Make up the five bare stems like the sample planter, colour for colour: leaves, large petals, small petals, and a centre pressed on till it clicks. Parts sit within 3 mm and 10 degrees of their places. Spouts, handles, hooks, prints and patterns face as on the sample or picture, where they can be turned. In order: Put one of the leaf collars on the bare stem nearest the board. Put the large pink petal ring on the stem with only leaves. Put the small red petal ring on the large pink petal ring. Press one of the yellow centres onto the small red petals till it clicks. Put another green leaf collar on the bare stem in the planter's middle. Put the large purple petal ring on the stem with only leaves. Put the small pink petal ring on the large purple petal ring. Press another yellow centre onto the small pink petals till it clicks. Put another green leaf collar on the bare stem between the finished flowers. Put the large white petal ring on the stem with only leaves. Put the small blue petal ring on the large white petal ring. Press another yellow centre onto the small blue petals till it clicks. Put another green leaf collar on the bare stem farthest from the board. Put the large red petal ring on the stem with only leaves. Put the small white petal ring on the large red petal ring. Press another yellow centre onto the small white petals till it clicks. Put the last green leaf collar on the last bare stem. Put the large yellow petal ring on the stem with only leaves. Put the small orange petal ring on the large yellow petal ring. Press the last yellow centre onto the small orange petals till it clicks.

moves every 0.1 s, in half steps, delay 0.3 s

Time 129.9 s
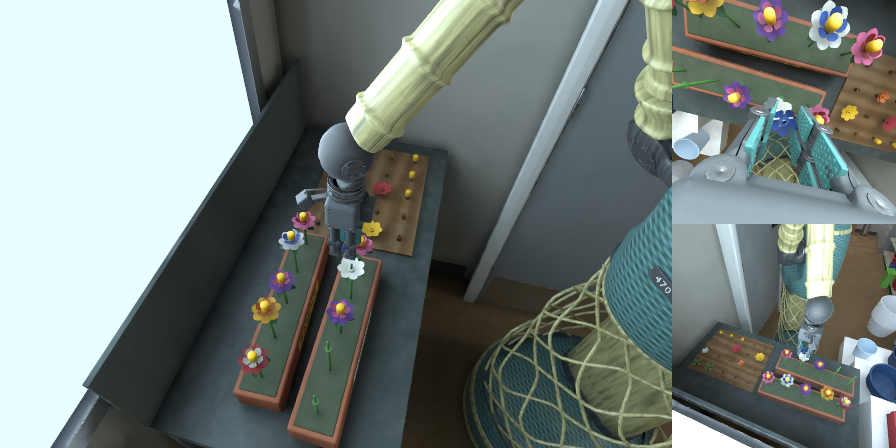C551 R502660366500600500528500596027e582514384

hold
hold
hold
R505502497500498500500
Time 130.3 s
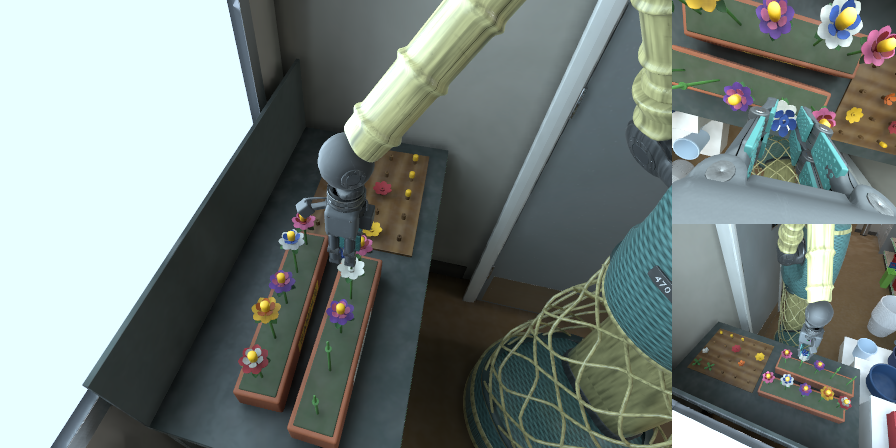C551 R502664365500600500528500596027e580515383

R511506497500496500500
R514508496500496500500
R512510495
R509514497500498500500
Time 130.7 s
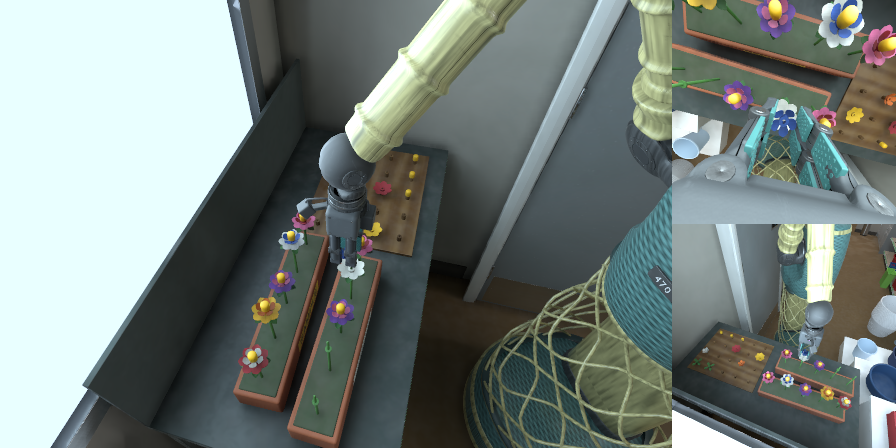C551 R503664365500600500527500596027e580515383

R505518497
R503520499
R501520498
R501514498
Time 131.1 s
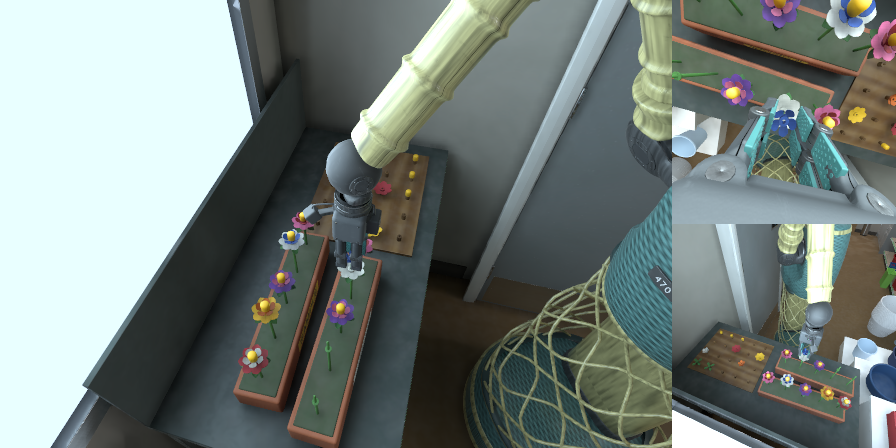C551 R505667364500600500525500597027e580515383

hold
hold
hold
R500498500
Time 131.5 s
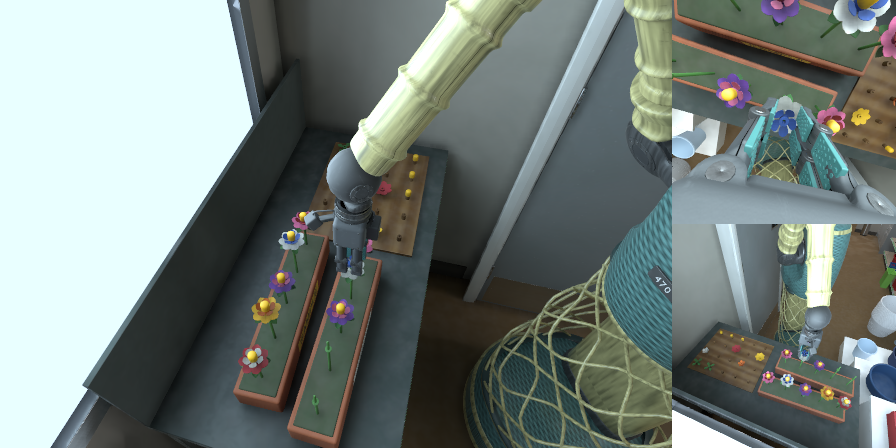C551 R505670364500600499525500597027e578517382

R500500500
R500506500
R500512500
R500514500
R500510500502500501504
hold
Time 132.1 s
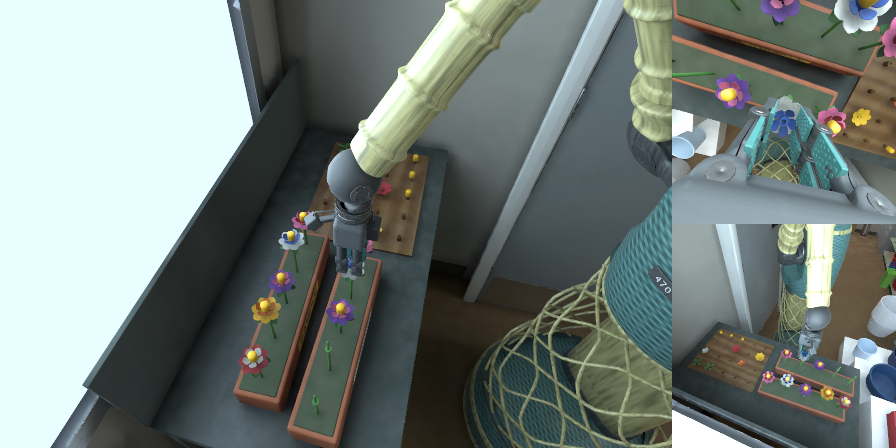C551 R505671364500600499525500597027e577518382

hold
hold
R500502500500500500514
hold
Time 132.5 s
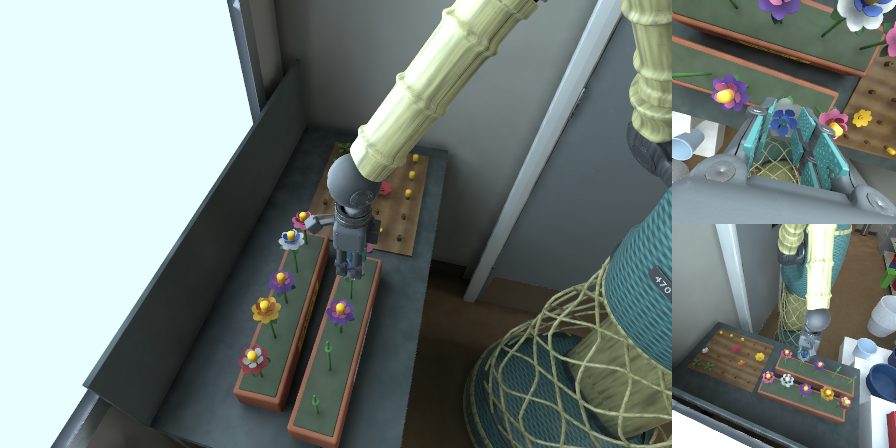C551 R505673364500600500525500597031e576519381

hold
hold
hold
hold
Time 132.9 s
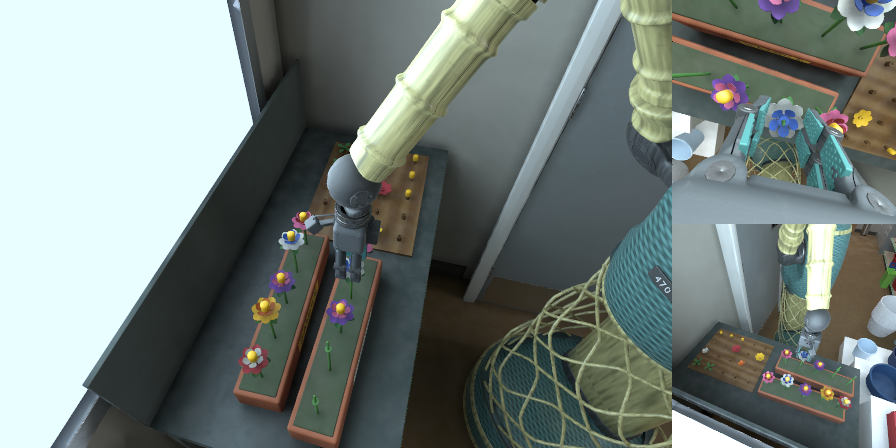C551 R505673364500600500525500597045e576519381

R502486501
R505474506
R512472521
R520480538
R529492561
R538502581500500500482
